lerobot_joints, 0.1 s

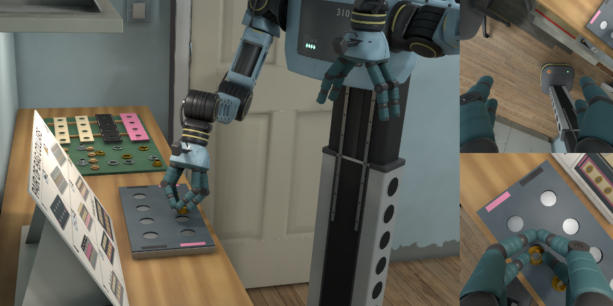R joints 22 3 -30 89 9 -83 100, 545 -51 923, 39 15 -91, 36 -93 0, 0, tips 19 -6 130, 19 7 130, -19 15 131, -19 -16 131. L joints 126 65 -110 109 109 -98 133, 431 291 1209, 0 0 -100, 0 -100 0, 112, tips 19 66 131, 19 -66 131, -19 -66 131, -19 66 131. Torso joints 816. Base. Camera 1382 870 1494, -69 -64 -34, -69 72 5
{"right_j1.pos": 22.3, "right_j2.pos": 2.8, "right_j3.pos": -29.9, "right_j4.pos": 89.3, "right_j5.pos": 9.3, "right_j6.pos": -82.6, "right_j7.pos": 99.9, "right_grip.pos": 0, "right_thumb_x.pos": 18.6, "right_thumb_y.pos": -6.0, "right_thumb_z.pos": 130.4, "right_index_x.pos": 18.6, "right_index_y.pos": 7.0, "right_index_z.pos": 130.3, "right_middle_x.pos": -18.6, "right_middle_y.pos": 14.5, "right_middle_z.pos": 131.1, "right_ring_x.pos": -18.6, "right_ring_y.pos": -15.6, "right_ring_z.pos": 130.9, "left_j1.pos": 126.4, "left_j2.pos": 64.8, "left_j3.pos": -109.8, "left_j4.pos": 108.8, "left_j5.pos": 108.5, "left_j6.pos": -97.8, "left_j7.pos": 132.7, "left_grip.pos": 100, "left_thumb_x.pos": 18.6, "left_thumb_y.pos": 66.1, "left_thumb_z.pos": 131.0, "left_index_x.pos": 18.6, "left_index_y.pos": -66.1, "left_index_z.pos": 131.0, "left_middle_x.pos": -18.6, "left_middle_y.pos": -66.1, "left_middle_z.pos": 131.0, "left_ring_x.pos": -18.6, "left_ring_y.pos": 66.1, "left_ring_z.pos": 131.0, "t1.pos": 816.2, "forward.pos": 0.0, "left.pos": 0.0, "turn_left.pos": 0.0}

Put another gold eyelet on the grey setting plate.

{"right_j1.pos": 21.7, "right_j2.pos": 2.8, "right_j3.pos": -30.0, "right_j4.pos": 87.3, "right_j5.pos": 9.1, "right_j6.pos": -80.0, "right_j7.pos": 99.6, "right_grip.pos": 0, "right_thumb_x.pos": 18.6, "right_thumb_y.pos": -3.5, "right_thumb_z.pos": 129.4, "right_index_x.pos": 18.6, "right_index_y.pos": 3.0, "right_index_z.pos": 128.9, "right_middle_x.pos": -18.6, "right_middle_y.pos": 9.1, "right_middle_z.pos": 129.1, "right_ring_x.pos": -18.6, "right_ring_y.pos": -10.1, "right_ring_z.pos": 129.0, "left_j1.pos": 126.4, "left_j2.pos": 64.8, "left_j3.pos": -109.8, "left_j4.pos": 108.8, "left_j5.pos": 108.5, "left_j6.pos": -97.8, "left_j7.pos": 132.7, "left_grip.pos": 100, "left_thumb_x.pos": 18.6, "left_thumb_y.pos": 66.1, "left_thumb_z.pos": 131.0, "left_index_x.pos": 18.6, "left_index_y.pos": -66.1, "left_index_z.pos": 131.0, "left_middle_x.pos": -18.6, "left_middle_y.pos": -66.1, "left_middle_z.pos": 131.0, "left_ring_x.pos": -18.6, "left_ring_y.pos": 66.1, "left_ring_z.pos": 131.0, "t1.pos": 816.2, "forward.pos": -0.1, "left.pos": -0.1, "turn_left.pos": 0.0}
